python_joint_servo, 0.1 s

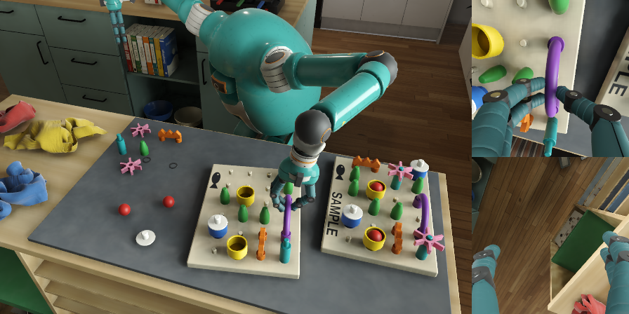R joints 141 111 -81 117 119 -110 -30, 364 -377 1057, 0 1 -100, 32 95 1, 126, tips 0 -75 146, 12 74 147, -12 74 147. L joints 100 130 -79 96 117 -82 -54, 352 590 950, 11 -9 -99, -72 68 -14, 10, tips 0 14 145, 12 -13 146, -12 -13 147. Torso joints 371. Base. Camera 820 1061 1661, -43 -63 -65, -82 57 -2
right.servo_j([2.466, 1.931, -1.417, 2.037, 2.073, -1.927, -0.530])
right.gripper.move(0.126)
right.move_thumb(0.000, -0.075, 0.146)
right.move_index(0.012, 0.074, 0.147)
right.move_middle(-0.012, 0.074, 0.147)
left.servo_j([1.744, 2.277, -1.377, 1.678, 2.050, -1.434, -0.940])
left.gripper.move(0.010)
left.move_thumb(0.000, 0.014, 0.145)
left.move_index(0.012, -0.013, 0.146)
left.move_middle(-0.012, -0.013, 0.147)
torso.move(0.371)
base.move(0.000, 0.000, 0.000)

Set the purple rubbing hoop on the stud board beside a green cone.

right.servo_j([2.466, 1.930, -1.417, 2.036, 2.073, -1.927, -0.530])
left.servo_j([1.744, 2.276, -1.379, 1.677, 2.050, -1.434, -0.941])
left.gripper.move(0.013)
left.move_thumb(0.000, 0.016, 0.145)
left.move_index(0.012, -0.015, 0.146)
left.move_middle(-0.012, -0.015, 0.147)
